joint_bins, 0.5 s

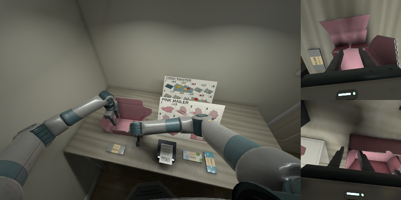R joints 49 11 -92 98 -158 91 -77, 540 18 40, 45 -9 -89, 23 97 2, 51. L joints 50 33 -67 87 57 -87 -55, 614 215 75, 1 0 -100, 97 -23 1, 57. Torso joints 882. Base. Camera 130 -8 807, 68 -6 -73, -9 -100 0

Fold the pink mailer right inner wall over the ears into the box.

132 127 121 128 130 127 135 100 128 128 128 128 128 128 128 111 128 128 128 128
